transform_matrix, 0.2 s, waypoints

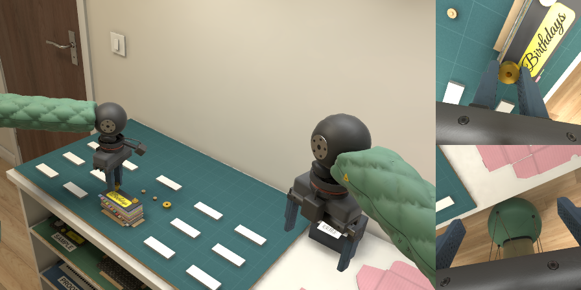R 651 -85 1090, 0 0 -100, 0 -100 0, 110. L 567 527 887, 0 0 -100, -91 -41 1, 23. Camera 144 -369 1606, 58 64 -51, 77 -64 6
right matrix: 1.000 0.000 -0.002 0.651 0.000 -1.000 -0.002 -0.085 -0.002 0.002 -1.000 1.090; gripper: 0.110
left matrix: 0.411 -0.912 -0.005 0.567 -0.912 -0.411 -0.003 0.527 0.000 0.005 -1.000 0.887; gripper: 0.023

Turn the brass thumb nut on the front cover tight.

right matrix: 1.000 0.000 -0.003 0.651 0.000 -1.000 -0.001 -0.085 -0.003 0.001 -1.000 1.090
left matrix: 0.065 -0.998 -0.006 0.568 -0.998 -0.065 -0.002 0.527 0.001 0.006 -1.000 0.887; gripper: 0.019
